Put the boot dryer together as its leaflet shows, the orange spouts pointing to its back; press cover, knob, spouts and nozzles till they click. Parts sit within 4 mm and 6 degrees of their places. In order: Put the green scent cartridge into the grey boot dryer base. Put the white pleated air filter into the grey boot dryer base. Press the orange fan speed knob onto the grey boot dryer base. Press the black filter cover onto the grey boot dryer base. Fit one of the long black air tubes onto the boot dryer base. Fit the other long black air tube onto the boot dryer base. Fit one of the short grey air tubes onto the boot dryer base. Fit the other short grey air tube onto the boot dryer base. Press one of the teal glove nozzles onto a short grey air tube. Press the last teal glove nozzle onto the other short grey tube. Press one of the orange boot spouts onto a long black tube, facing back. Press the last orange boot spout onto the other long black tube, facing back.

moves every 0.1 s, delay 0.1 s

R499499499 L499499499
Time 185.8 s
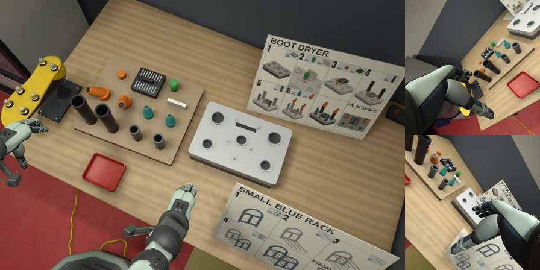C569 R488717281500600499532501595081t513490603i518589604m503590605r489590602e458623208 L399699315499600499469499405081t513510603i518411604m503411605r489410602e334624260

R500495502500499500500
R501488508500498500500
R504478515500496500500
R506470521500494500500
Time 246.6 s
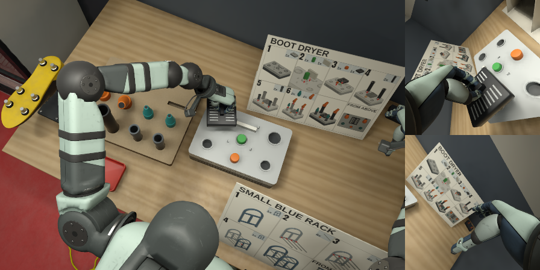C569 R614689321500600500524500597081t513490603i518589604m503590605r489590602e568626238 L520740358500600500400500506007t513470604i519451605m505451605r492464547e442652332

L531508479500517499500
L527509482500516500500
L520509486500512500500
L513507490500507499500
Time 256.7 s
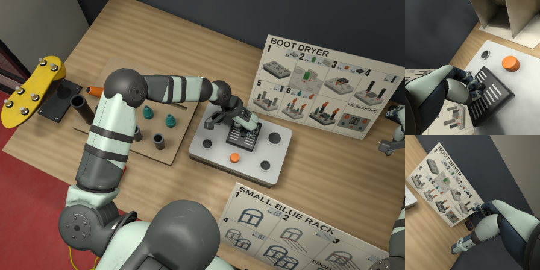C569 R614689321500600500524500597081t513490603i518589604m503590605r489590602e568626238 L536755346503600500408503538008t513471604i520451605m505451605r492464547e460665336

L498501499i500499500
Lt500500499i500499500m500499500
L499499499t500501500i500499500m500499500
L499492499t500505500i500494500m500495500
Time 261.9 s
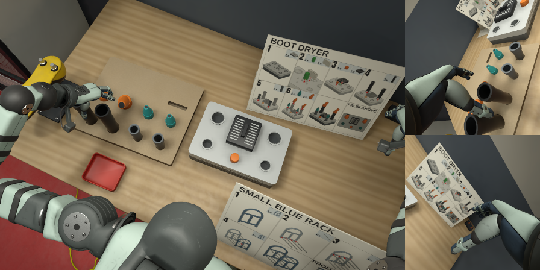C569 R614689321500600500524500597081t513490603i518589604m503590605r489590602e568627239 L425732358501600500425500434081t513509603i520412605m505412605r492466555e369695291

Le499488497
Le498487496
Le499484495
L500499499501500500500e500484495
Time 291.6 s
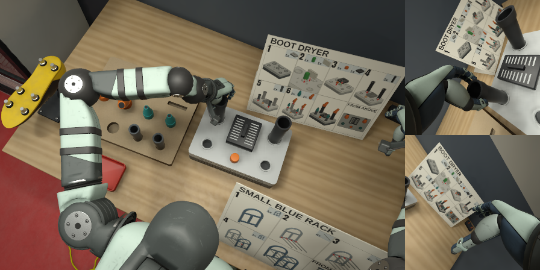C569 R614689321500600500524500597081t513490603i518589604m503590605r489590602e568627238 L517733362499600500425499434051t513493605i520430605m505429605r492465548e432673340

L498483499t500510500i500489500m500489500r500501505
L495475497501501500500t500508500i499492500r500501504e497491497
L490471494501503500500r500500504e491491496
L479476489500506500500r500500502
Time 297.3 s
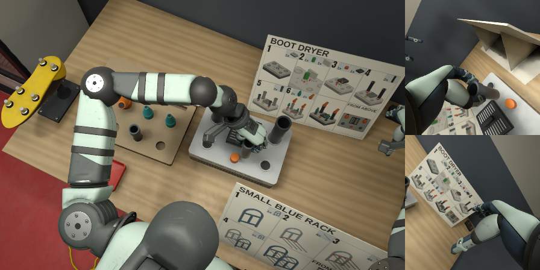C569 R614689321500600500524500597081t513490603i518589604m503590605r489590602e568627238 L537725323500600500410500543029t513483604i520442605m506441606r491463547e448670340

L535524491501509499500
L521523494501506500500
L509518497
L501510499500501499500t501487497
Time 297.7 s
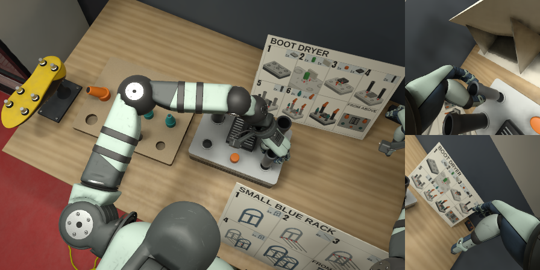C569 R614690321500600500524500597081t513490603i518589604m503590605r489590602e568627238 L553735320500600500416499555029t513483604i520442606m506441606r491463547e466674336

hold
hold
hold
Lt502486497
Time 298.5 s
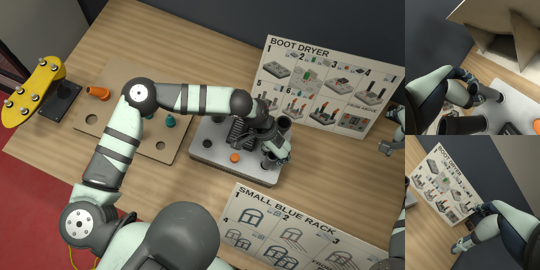C569 R614690321500600500524500597081t513490603i518589604m503590605r489590602e568627238 L553737319500600500417500555029t514483604i520442606m506441606r491463547e466675337

L496500500
hold
hold
hold
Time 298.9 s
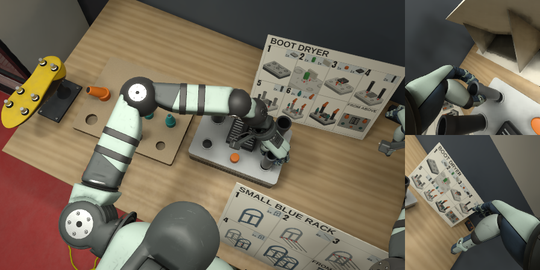C569 R614689321500600500524500597081t513490603i518589604m503590605r489590602e568627238 L552738320500600500417500555029t514483604i520442606m506441606r491463547e466675337

L498502500
L498506501501500499500
L497508501501500498500
L497508501501500498500t500485497i499507498m500508497
L498507501
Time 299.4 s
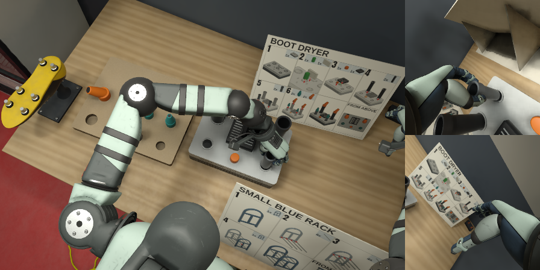C569 R614690321500600500524500597081t513490603i518589604m503590605r489590602e568627238 L552740320502600501417501555029t514483604i520442606m506441606r491463547e465677337

L499505500
L499505499
L498507499t501483496
L498511499
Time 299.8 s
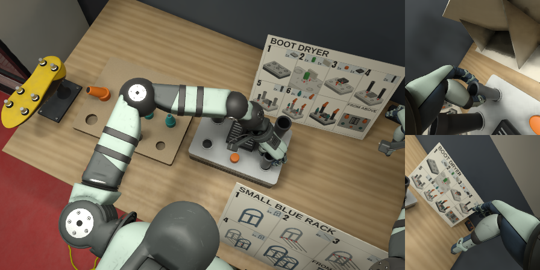C569 R614690321500600500524500597081t513490603i518589604m503590605r489590602e568627238 L552743320502600501417501555029t513483604i520442605m506441605r491463547e465678338

L498515500
L498518500e501514502
L499516500i499508498e503515501
L498510500t501483496m499509497e501508501
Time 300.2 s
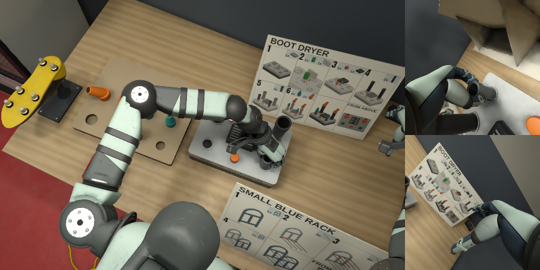C569 R614690321500600500524500597081t513490603i518589604m503590605r489590602e568627238 L552749320503600501417501555029t513483604i520442605m506441605r491463547e465682338

Lt501483496
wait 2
L497499500t501487498i499507499m500508498
Lt500496499i499502499m500503499
L498498500t500501500i500500499m501500500
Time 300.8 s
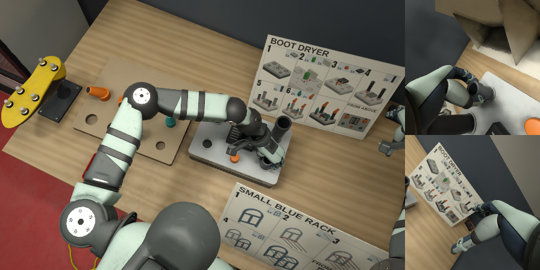C569 R614690321500600500524500597081t513490603i518589604m503590605r489590602e568626238 L552751320503600501417502555029t513482604i520441606m505440605r491463547e465684338

Li500499500m500499500
L498498500t500501500
Lt500501500
Lt500503500i500498500m500498500
L498497500t500506500i500493499m500494499r500501502
L498491500t500509500i499488499m500489499r501502505
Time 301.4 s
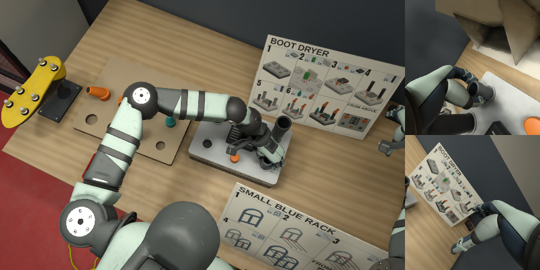C569 R614689321500600500524500597081t513490603i518589604m503590605r489590602e568626238 L552751320502600501417501555034t513484604i521439606m505437606r491463547e465684338

L497483499t500511500i499487499m500488499r501502505
L492476500500499500500t500512500i499489500m500489500r500502506
L483472503500497500500t500512500i500490500m500490500r500501504
L469476507500493500500t500510500i500491501m500492501
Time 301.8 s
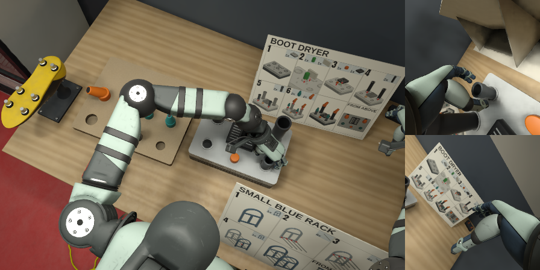C569 R614690321500600500524500597081t513490603i518589604m503590605r489590602e568626238 L551745321502600502416501555058t513495605i520425605m505425605r492466552e463680339

L456482511500490500500i500494500e453495509
L448488513500490500500m500497500e447500507
L446494513499490500500
L447498512499489500500
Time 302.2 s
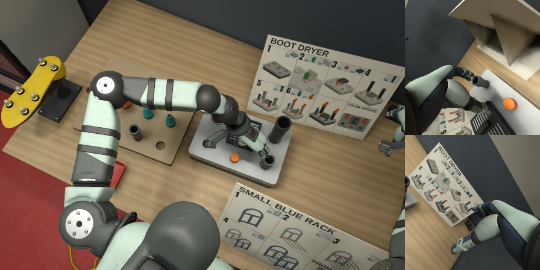C569 R614689321500600500524500597081t513490603i518589604m503590605r489590602e568626238 L534737325502600502410501544076t513505604i520416605m505417606r492466555e445676342

L447500512500488501500
L447502513500489501500
L447504513499489501500e447511487
L447505513499489500500
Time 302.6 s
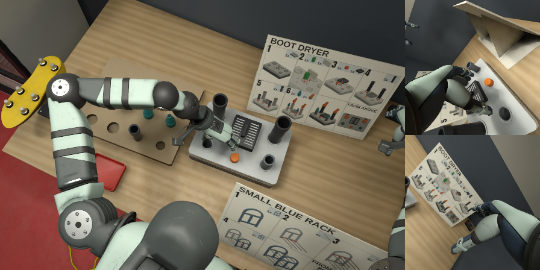C569 R614689321500600500524500597081t513490603i518589604m503590605r489590602e568627238 L512737331502600502404501528076t513505604i520416605m505416605r492466555e421677339

L447506513500489500500
L447507513500489501500
L448507512499489501500
L448508512499489501500
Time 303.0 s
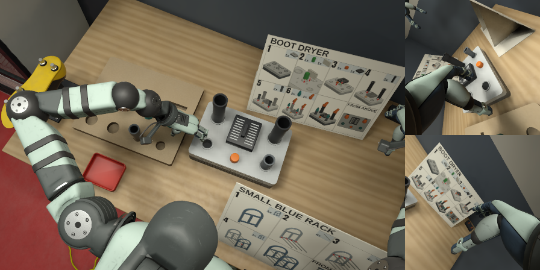C569 R614689321500600500524500597081t513490603i518589604m503590605r489590602e568627238 L489739337501600501401501512076t513505604i520416605m505416605r492466555e398682330

L448509512500489501500
L448511512500489500500
L449511512500489500500
L451512512500490501500
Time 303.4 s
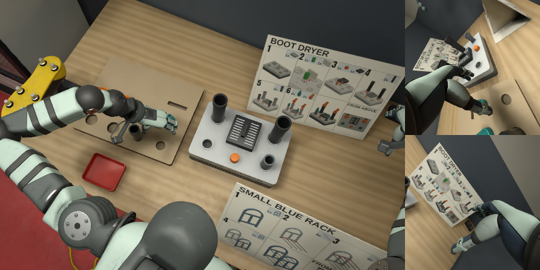C569 R614689321500600500524500597081t513490603i518589604m503590605r489590602e568627238 L467743343501600501400501495076t513505604i520416605m505416605r492466555e382688315

L456513511499491501500
L468512508499493500500
L479509504500495500500
L490505502
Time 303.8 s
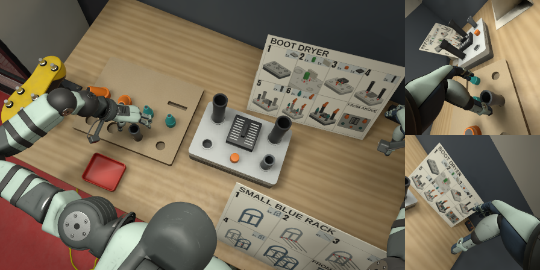C569 R614689321500600500524500597081t513490603i518589604m503590605r489590602e568627239 L449749348501600500402501482076t513505604i520416605m505416605r492466555e374693303

hold
hold
hold
hold
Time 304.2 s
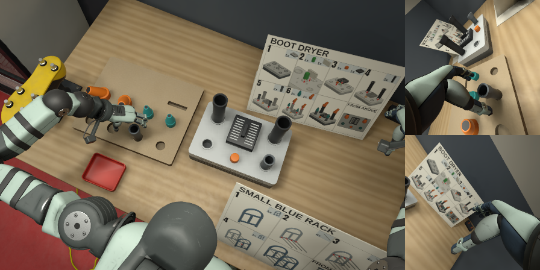C569 R614689321500600500524500597081t513490603i518589604m503590605r489590602e568627239 L446750349501600500402501480076t513505604i520416605m505416605r492466555e373694301

hold
L501499498
L502499498
hold
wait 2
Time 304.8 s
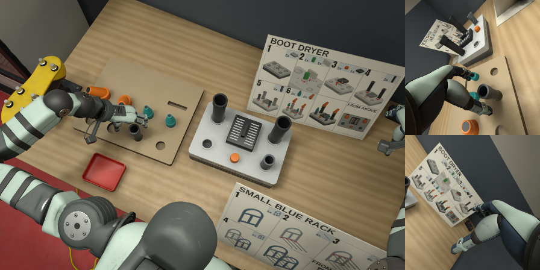C569 R614689321500600500524500597081t513490603i518589604m503590605r489590602e568627239 L447750349501600500402501480076t513505604i520416605m505416605r492466555e373694301

hold
Re502501501 Le501495502
hold
hold
Re501501502 Le501494502
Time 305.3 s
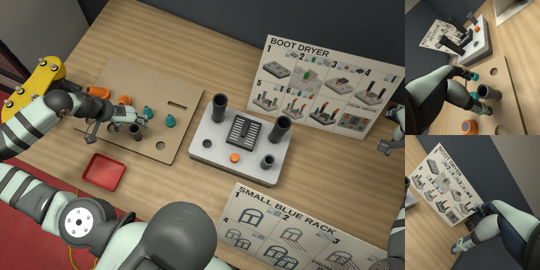C569 R614689321500600500524500597081t513490603i518589604m503590605r489590602e568627238 L447750349501600500402501480076t513505604i520416605m505416605r492466555e373692301

L500499499
L500500498500500501500e501494501
Le500494501
L500499499
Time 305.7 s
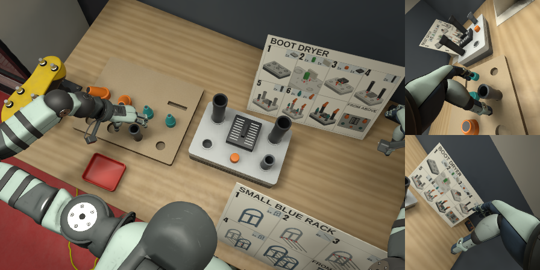C569 R614689321500600500524500597081t513490603i518589604m503590605r489590602e568627238 L447750349500600500402500480076t513505604i520416605m505416605r492466555e373690301

Re501502501 Le501495501
hold
Re501502501 Le501494501
hold
